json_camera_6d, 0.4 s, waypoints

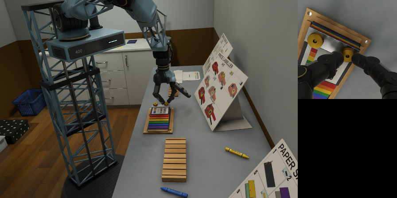R 93 5 1380, 9 89 44, 95 -21 22, 11, tips 0 -18 177, 30 125 157, 0 17 178, -30 123 159. Camera 704, -9 -89 -44
{"arm": {"position": [0.093, 0.005, 1.380], "rotation": [-0.288, -0.401, 0.870, 0.953, -0.209, 0.219], "gripper": 0.011, "thumb": [0.000, -0.018, 0.177], "index": [0.030, 0.125, 0.157], "middle": [0.000, 0.017, 0.178], "ring": [-0.030, 0.123, 0.159]}}

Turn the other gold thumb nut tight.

{"arm": {"position": [0.092, 0.011, 1.381], "rotation": [0.397, -0.433, 0.809, 0.913, 0.103, -0.394], "gripper": 0.012, "thumb": [0.000, -0.018, 0.176], "index": [0.030, 0.125, 0.157], "middle": [0.000, 0.018, 0.180], "ring": [-0.030, 0.125, 0.157]}}
